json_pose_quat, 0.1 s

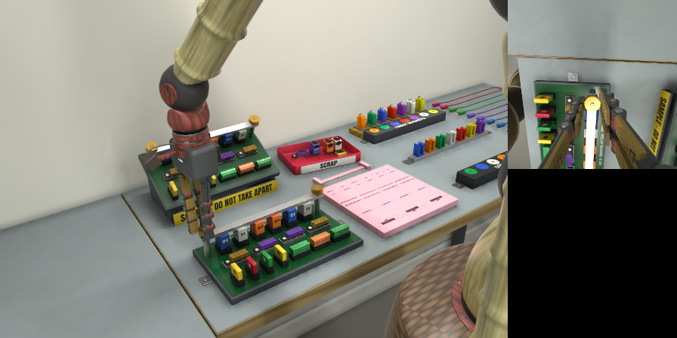R 528 230 93, -1 0 -100, 100 6 -1, 24. Base. Camera -160 514 589, 77 -45 -46, -53 -84 -6
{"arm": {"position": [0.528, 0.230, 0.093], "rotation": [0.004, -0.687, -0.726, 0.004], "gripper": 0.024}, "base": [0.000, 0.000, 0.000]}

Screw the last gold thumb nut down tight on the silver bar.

{"arm": {"position": [0.528, 0.228, 0.093], "rotation": [0.001, -0.693, -0.721, 0.007], "gripper": 0.050}}
